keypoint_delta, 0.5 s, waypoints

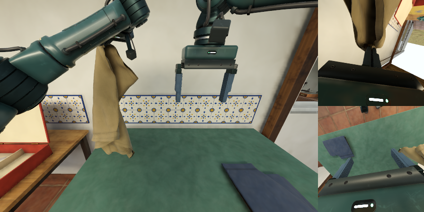R 112 88 279, 0 100 0, -100 0 0, 110. L -208 -70 464, -71 24 66, -68 0 -73, 3. Base. Head 0 22. Camera 1419, 0 38 93, 100 0 0

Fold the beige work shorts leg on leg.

R500500500 L501499499502500504496500497 B500500500 E500501
